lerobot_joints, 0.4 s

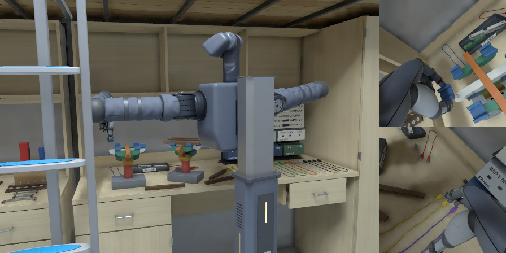R joints 15 101 -35 128 88 -35 23, 383 -325 157, -18 20 -96, 96 26 -12, 96, tips 15 -12 123, 21 106 124, 4 106 125, -13 107 122, -28 104 102. L joints 81 85 -75 107 86 -60 8, 510 414 257, 0 0 -100, -97 25 0, 15, tips 14 -25 124, 15 -66 126, 6 -43 68, -10 -41 61, -22 -40 55. Torso joints 677. Base. Camera -1040 752 478, 89 -45 -11, -45 -89 -2
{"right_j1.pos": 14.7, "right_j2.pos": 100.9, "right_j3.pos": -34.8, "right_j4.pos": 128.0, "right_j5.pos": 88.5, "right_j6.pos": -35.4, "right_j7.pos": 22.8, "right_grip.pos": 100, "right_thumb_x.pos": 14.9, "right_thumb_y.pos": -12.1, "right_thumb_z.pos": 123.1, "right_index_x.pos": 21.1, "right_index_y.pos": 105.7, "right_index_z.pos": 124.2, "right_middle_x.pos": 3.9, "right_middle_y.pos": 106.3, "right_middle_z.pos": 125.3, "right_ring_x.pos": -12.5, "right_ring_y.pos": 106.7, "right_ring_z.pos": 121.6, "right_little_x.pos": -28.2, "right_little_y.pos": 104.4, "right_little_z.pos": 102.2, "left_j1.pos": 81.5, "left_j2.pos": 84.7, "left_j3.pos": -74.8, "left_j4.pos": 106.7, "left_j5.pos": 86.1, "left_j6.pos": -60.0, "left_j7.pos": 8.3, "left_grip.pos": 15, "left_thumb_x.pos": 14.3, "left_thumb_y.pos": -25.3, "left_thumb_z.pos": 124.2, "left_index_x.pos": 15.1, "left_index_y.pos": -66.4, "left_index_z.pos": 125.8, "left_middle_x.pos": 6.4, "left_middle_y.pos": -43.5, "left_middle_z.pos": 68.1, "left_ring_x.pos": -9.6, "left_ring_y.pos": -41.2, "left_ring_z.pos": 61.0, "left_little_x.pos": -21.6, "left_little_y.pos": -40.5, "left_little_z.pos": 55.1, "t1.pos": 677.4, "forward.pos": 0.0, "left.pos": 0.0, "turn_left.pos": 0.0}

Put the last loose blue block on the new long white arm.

{"right_j1.pos": 14.7, "right_j2.pos": 100.9, "right_j3.pos": -34.8, "right_j4.pos": 128.0, "right_j5.pos": 88.5, "right_j6.pos": -35.3, "right_j7.pos": 22.8, "right_grip.pos": 100, "right_thumb_x.pos": 14.9, "right_thumb_y.pos": -12.0, "right_thumb_z.pos": 123.1, "right_index_x.pos": 21.1, "right_index_y.pos": 105.6, "right_index_z.pos": 124.3, "right_middle_x.pos": 3.9, "right_middle_y.pos": 106.3, "right_middle_z.pos": 125.3, "right_ring_x.pos": -12.6, "right_ring_y.pos": 106.7, "right_ring_z.pos": 121.6, "right_little_x.pos": -28.2, "right_little_y.pos": 104.3, "right_little_z.pos": 102.2, "left_j1.pos": 79.1, "left_j2.pos": 84.7, "left_j3.pos": -76.1, "left_j4.pos": 107.7, "left_j5.pos": 82.9, "left_j6.pos": -56.9, "left_j7.pos": 11.6, "left_grip.pos": 0, "left_thumb_x.pos": 14.4, "left_thumb_y.pos": -30.3, "left_thumb_z.pos": 123.3, "left_index_x.pos": 15.5, "left_index_y.pos": -61.2, "left_index_z.pos": 124.7, "left_middle_x.pos": 6.3, "left_middle_y.pos": -43.5, "left_middle_z.pos": 68.4, "left_ring_x.pos": -9.7, "left_ring_y.pos": -40.8, "left_ring_z.pos": 61.7, "left_little_x.pos": -21.4, "left_little_y.pos": -40.6, "left_little_z.pos": 55.2, "t1.pos": 677.4, "forward.pos": -0.1, "left.pos": 0.0, "turn_left.pos": 0.0}
